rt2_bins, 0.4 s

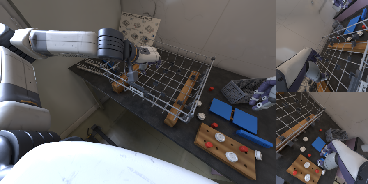R 392 -312 234, -25 6 -97, 94 -24 -26, 5, tips 15 32 125, 16 61 125, 6 44 74, -10 40 66, -21 39 59. L 478 63 231, 40 -8 -91, -55 77 -31, 33, tips 15 -14 125, 15 -80 126, 6 -43 74, -10 -41 66, -21 -39 59. Base. Camera 123 21 512, 59 17 -79, 28 -96 0

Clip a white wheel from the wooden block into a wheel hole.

0 128 128 128 128 128 128 241 128 128 128 128 128 128 128 128 128 128 128 128 128 128 128 128 128 128 128 128 128 168 128 128 128 128 128 128 128 128 128 128 128 128 128 128 128 95 37 142
